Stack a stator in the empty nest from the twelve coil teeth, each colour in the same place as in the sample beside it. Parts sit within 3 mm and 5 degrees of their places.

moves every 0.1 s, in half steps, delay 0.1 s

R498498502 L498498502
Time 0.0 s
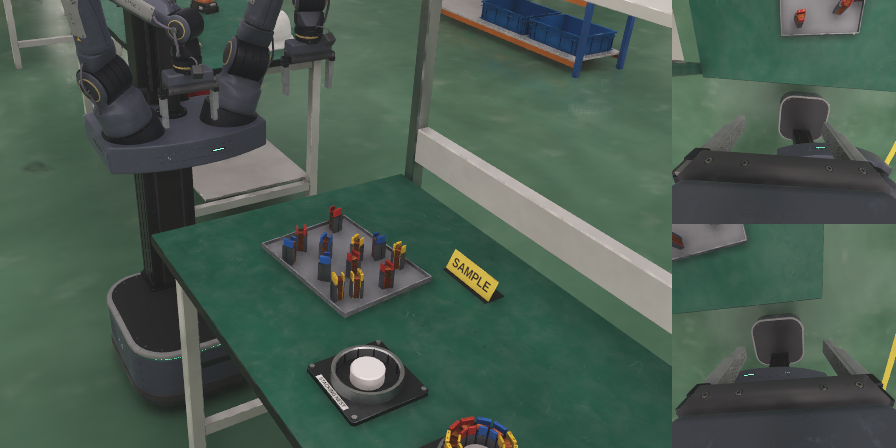C531 R417683666500600500413500451110e348596692 L486672700500600500413500451110e468596775

B500499501
B500495504
B501489508
B501482512
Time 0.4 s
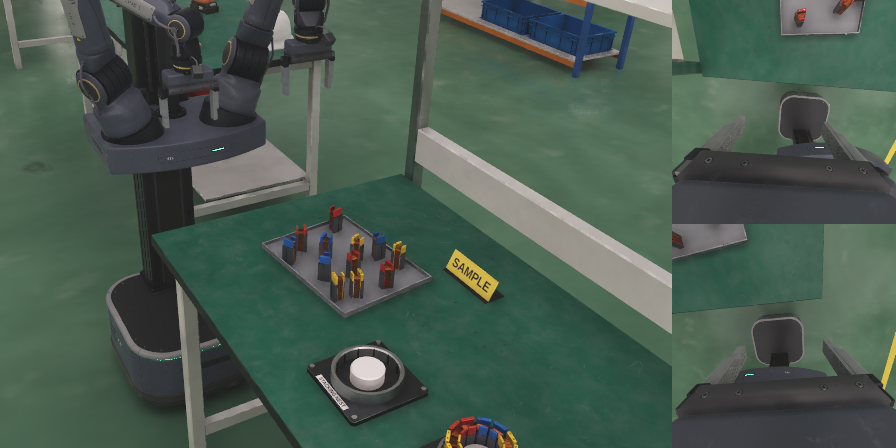C531 R417682666500600500413500450110e348596691 L485672701500600500413500450110e467596775

B501477515
R496500499 B501472519
B502466523
B503461526
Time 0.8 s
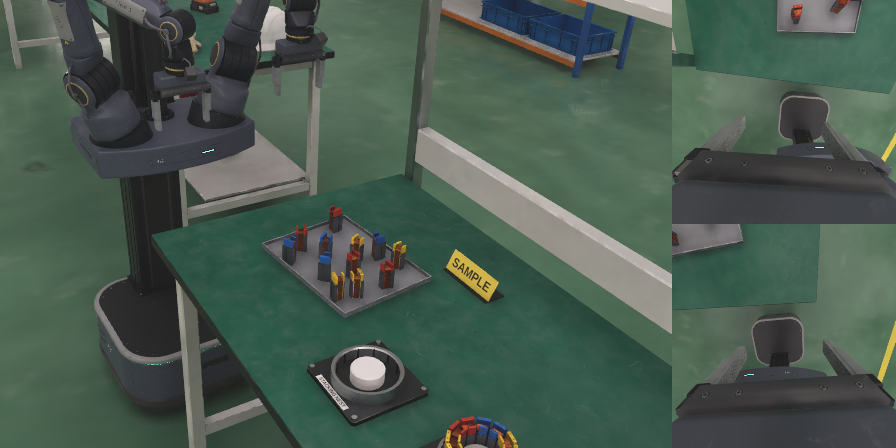C531 R412682662500600500416500446110e343596684 L479672699500600500416500446110e459596773

B504456529
B504452533
B504448536
B504443539
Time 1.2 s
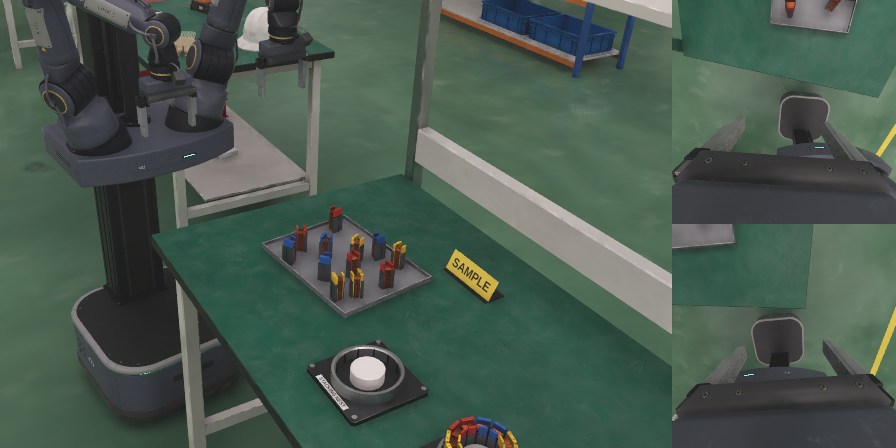C531 R405683653500600500421500439110e335596670 L468672697500600500421500439110e443596768

B505439542
B505436543
B506433545
B506430547
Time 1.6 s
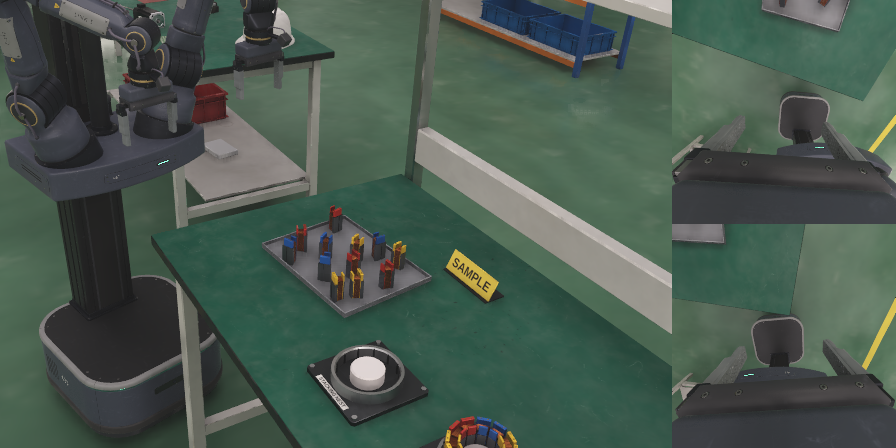C531 R397683641500600500429500429110e325596650 L454672692500600500429500429110e421596760

B507428550
B507426551
B507424552
B507422553
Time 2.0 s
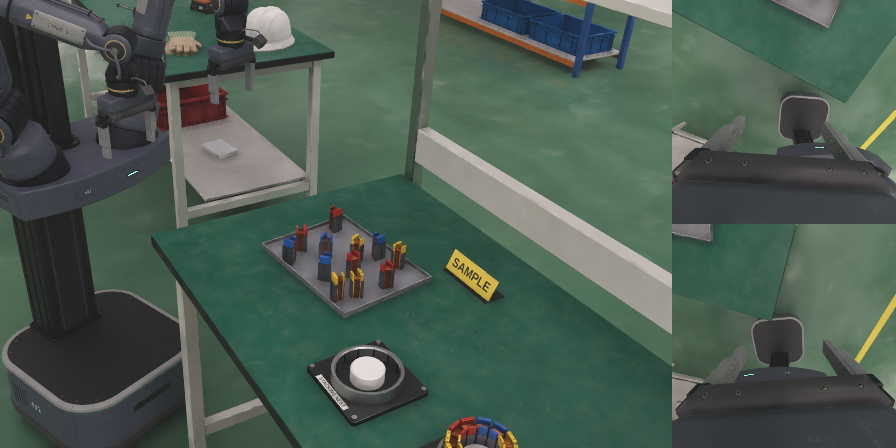C531 R389683625500600500440500420110e317596625 L438672684500600500440500420110e396596747

B507422553
B507423552
B507424552
B507423553
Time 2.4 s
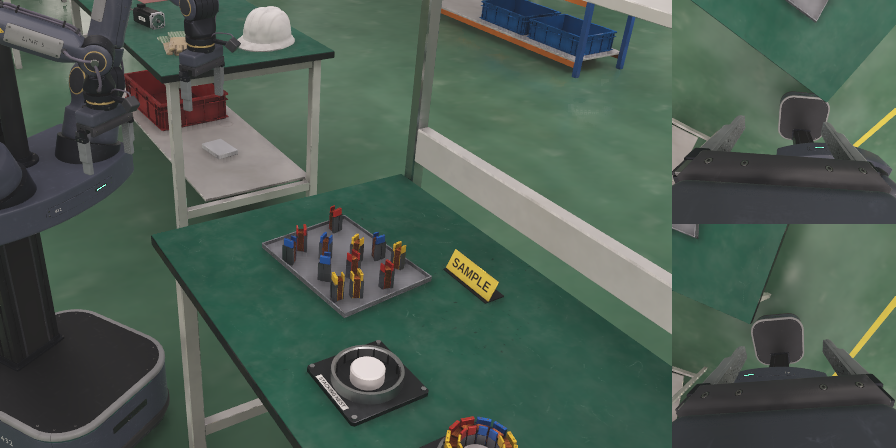C531 R383682607500600500453500412110e312596596 L423672673500600500453500412110e371596729

B507426551
B507427550
B506429548
B506430548
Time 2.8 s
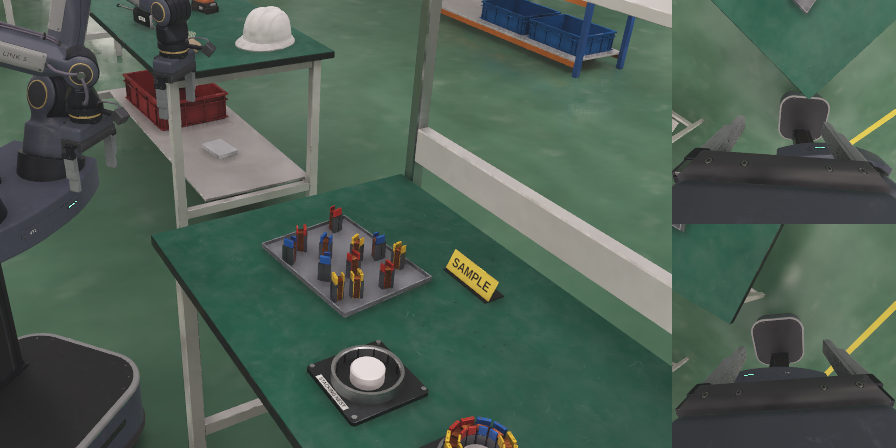C531 R380683589500600500467500406110e311596567 L409672660500600500467500406110e350596708

B506433546
B505437543
B505440541
B505444538
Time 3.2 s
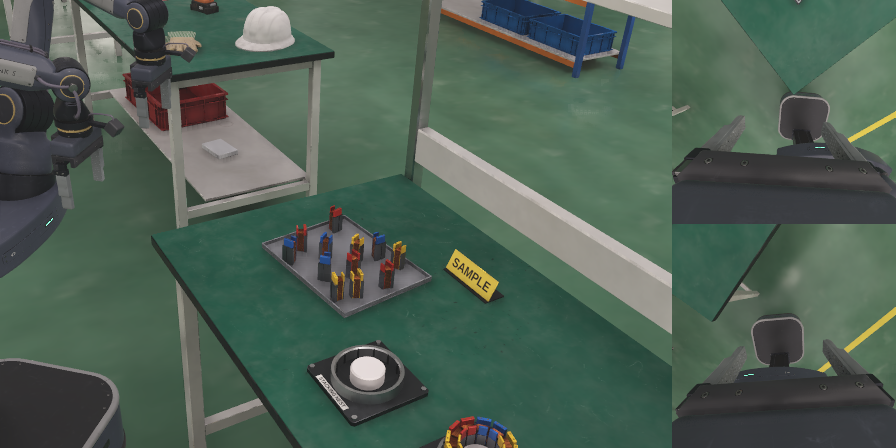C531 R379683573500600500479500402110e314596542 L400672647500600500479500402110e334596686

B504448535
B503453532
B503457529
B503463526
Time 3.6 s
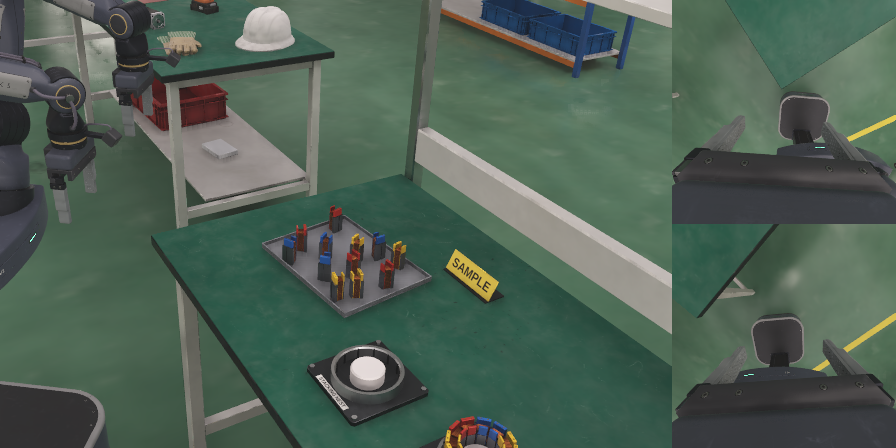C531 R380683561500600500489500401110e319596522 L393672636500600500489500401110e324596668

B502467523
B501473518
B501479514
B501485511
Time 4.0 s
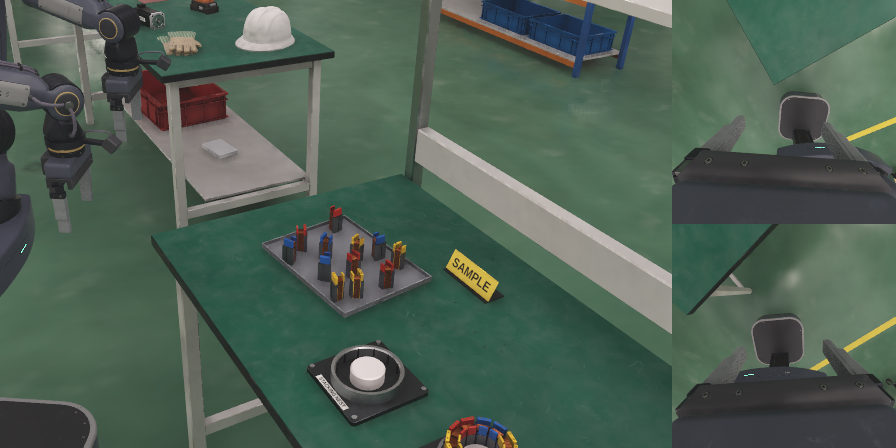C531 R382683553500600500495500400110e323596510 L390672629500600500495500400110e318596656

B501490507
hold
hold
hold
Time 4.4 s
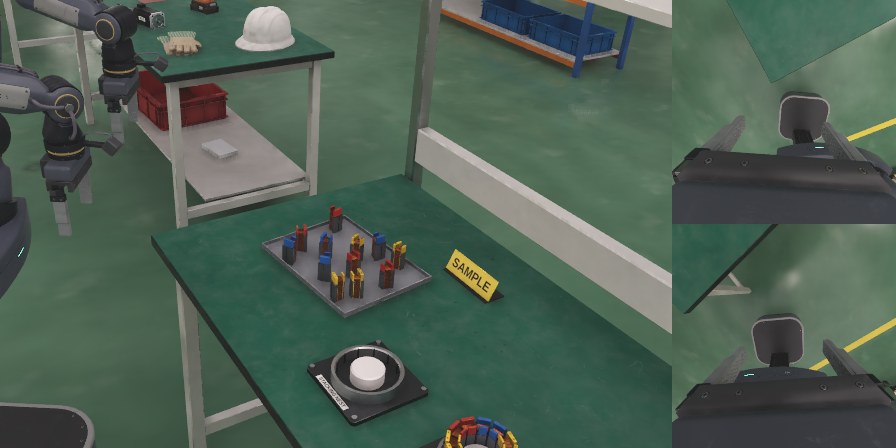C531 R382683551500600500497500400110e325596506 L389672627500600500497500400110e316596652

hold
hold
hold
B504498500
B511494500
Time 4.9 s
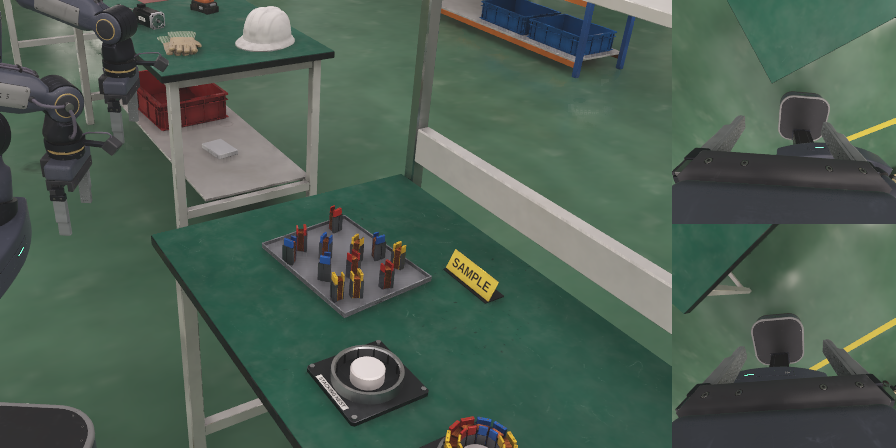C531 R382683551500600500497500400110e325596506 L389672628500600500497500400110e316596652

B520490499
B528485499
B536481498
B543478498
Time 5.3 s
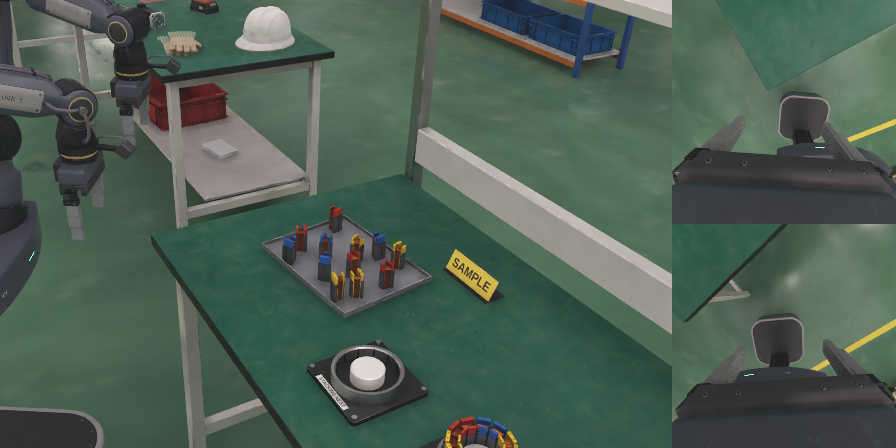C531 R391682546500600500497500400110e332596502 L398672623500600500497500400110e324596648

B549475498
B554472498
B559469498
B562467497
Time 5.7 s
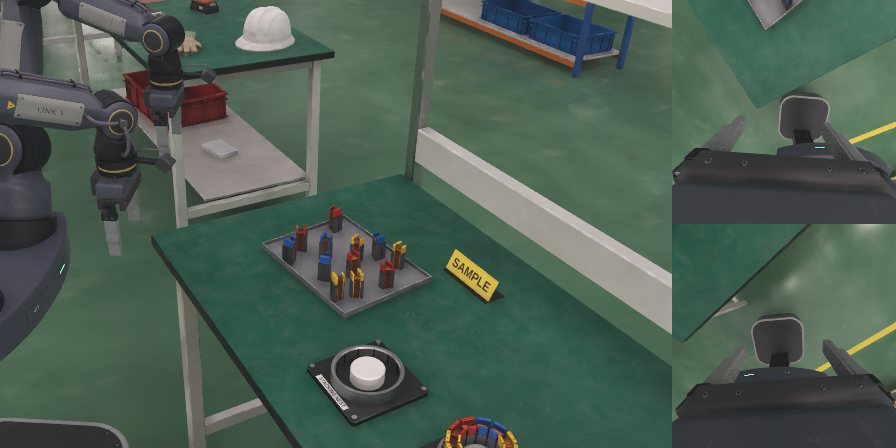C531 R412682534500600500496500400110e351596491 L419672610500600500496500400110e344596637

B563467497
B564467497
B564467498
B562467498
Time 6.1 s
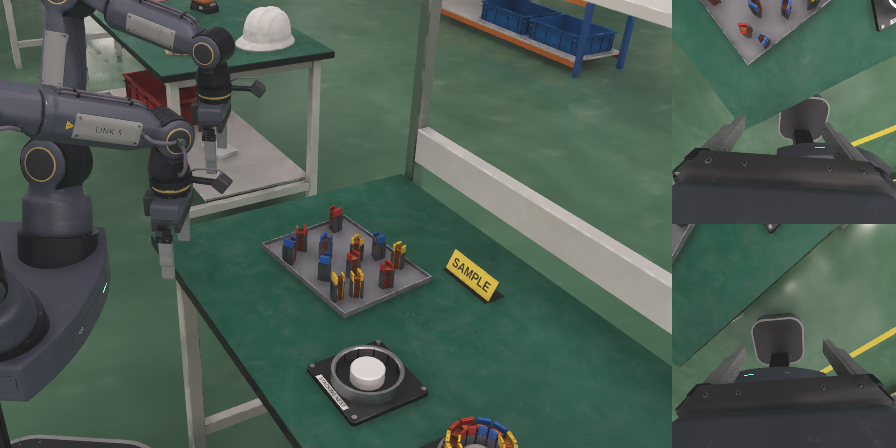C531 R437683518500600500495500400110e376596476 L445672595500600500495500400110e370596622

B559469497
B552472497
B547475498
B541478499
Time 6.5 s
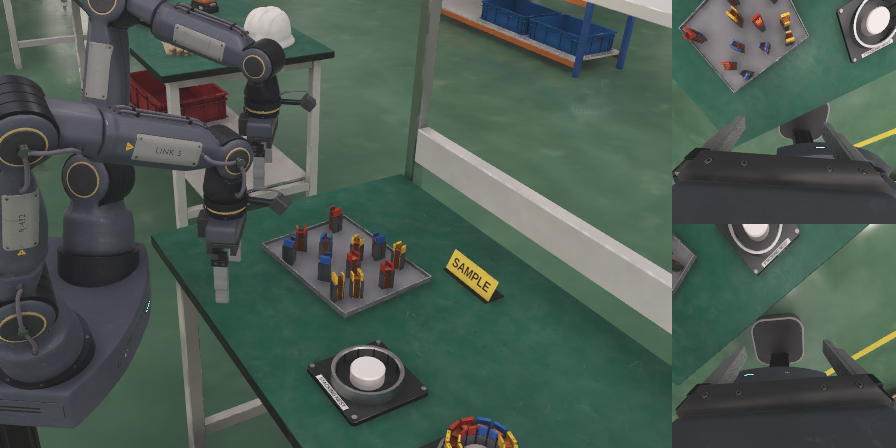C531 R461683504500600500495500400110e400596461 L469672580500600500495500400110e395596607

B535482499
B527486499
B518491499
B509495499
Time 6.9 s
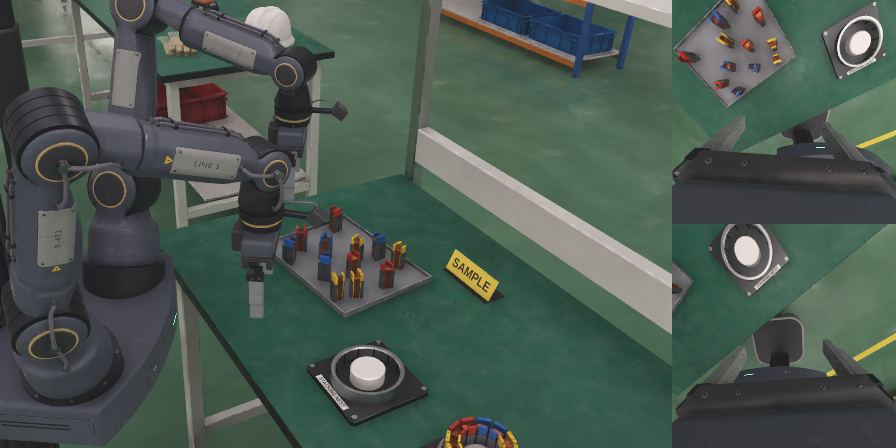C531 R474683496500600500494500400110e414596453 L483672572500600500494500400110e409596599

hold
hold
hold
hold
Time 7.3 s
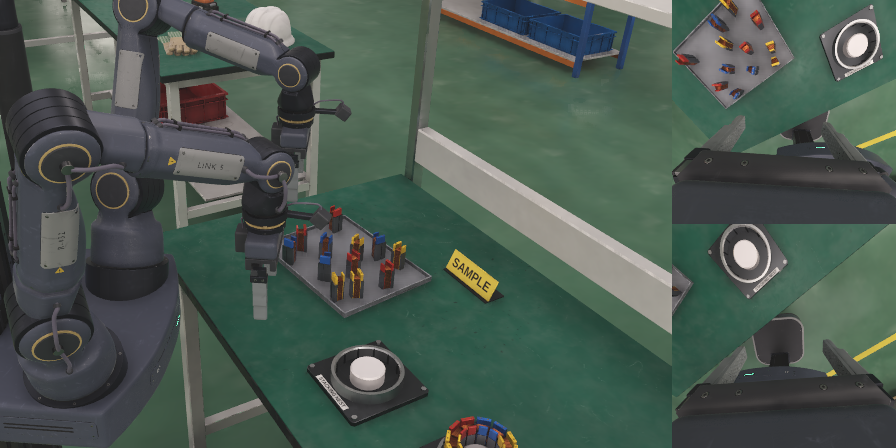C531 R474682495500600500494500400110e416596451 L483672571500600500494500400110e411596597

hold
hold
hold
R497498492 L499498506500498500460
R497498479 L503498519500494500460
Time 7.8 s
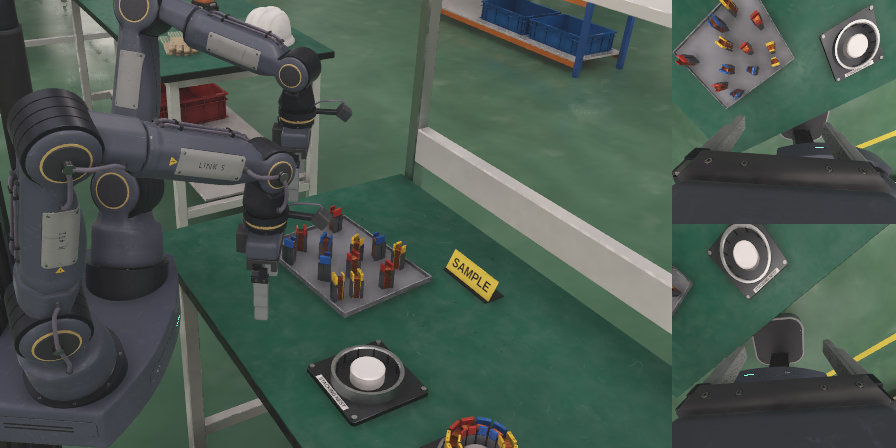C531 R475683495500600500494500400110e416596451 L484672571500600500494500400110e412596597

R495500453 L511500550500486500460
R492500428 L519506581500476500460
R491498406 L525524611500468500460
R490498398 L529548621500464500460
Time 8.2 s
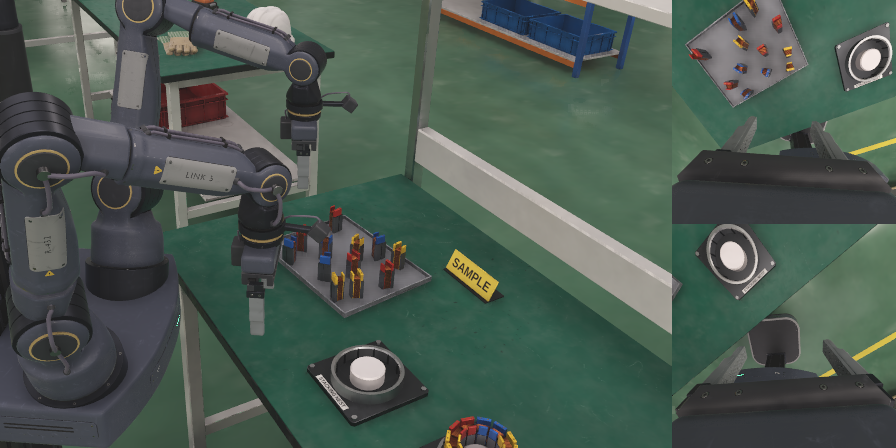C531 R474683484500600500494500400110e412595448 L487673584500600500507500400070e412596598

R491498394 L532576628500462498500
R491500396 L532594630502462498500
R489500404 L530602632502462500500
R492498414 L530604630500462500500
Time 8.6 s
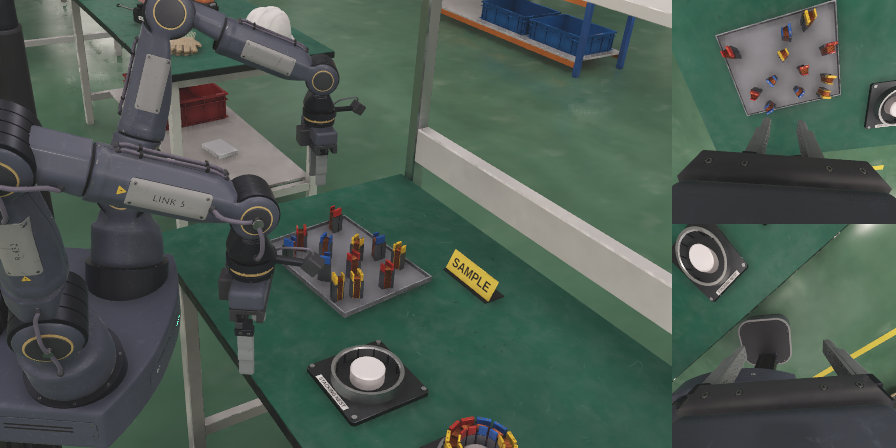C531 R472683462500600501494501400110e402596443 L495690610499600500534500406037e422598599

R494498443 L532604628500462498500
R495498467 L532606630502462498500
R498500488 L529604621502466498500
R499498496 L525594607502470498500
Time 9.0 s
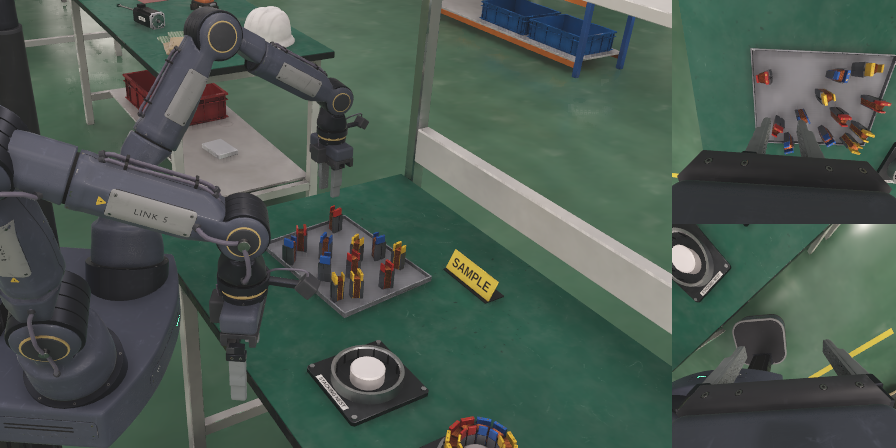C531 R471683451500600500494500400110e398596441 L502712637499600500558500418037e441609605

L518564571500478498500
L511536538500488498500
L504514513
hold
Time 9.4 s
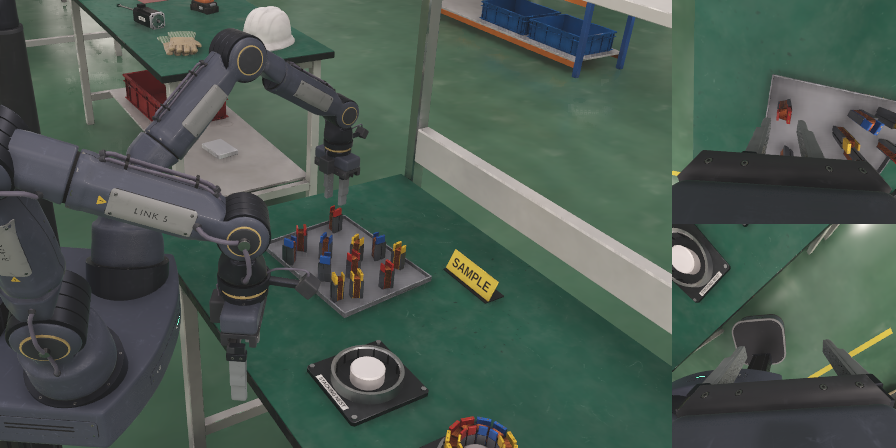C531 R471682451500600500494500400110e398596441 L505724651500600499568500427037e452622613

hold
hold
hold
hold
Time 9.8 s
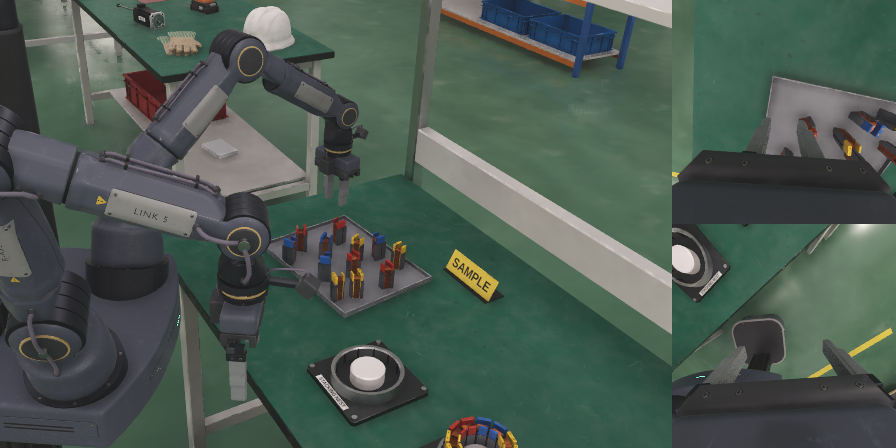C531 R471682451500600500494500400110e398596441 L506724651500600500568500427037e452622613

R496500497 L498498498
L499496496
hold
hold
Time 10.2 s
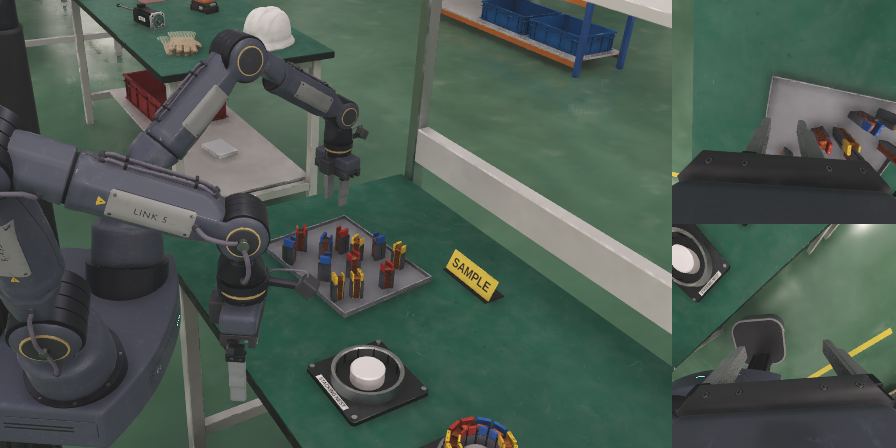C531 R471682451500600500494500400110e398596441 L506724650500600500568500427037e452622613

hold
L499496496
L500492486
L504494458500498500500
L510496429
L516500405
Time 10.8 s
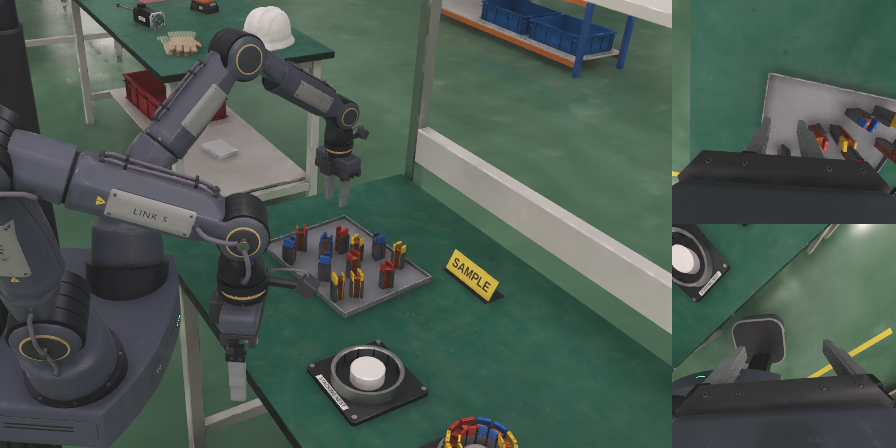C531 R471682451500600500494500400110e398596441 L506723647500600500568500427037e452621611

L516502403
L510502427500498500500
L504500456
L500500484
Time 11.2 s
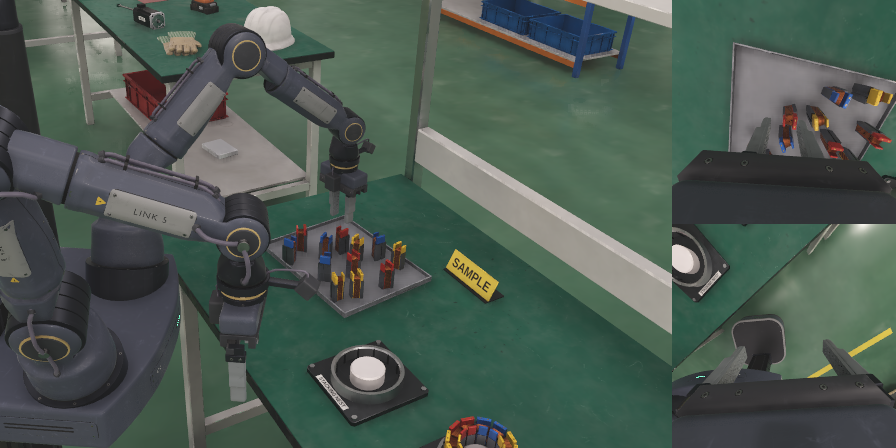C531 R471683451500600500494500400110e398596441 L509724629500600500569500427037e453617603

hold
hold
hold
L498508500
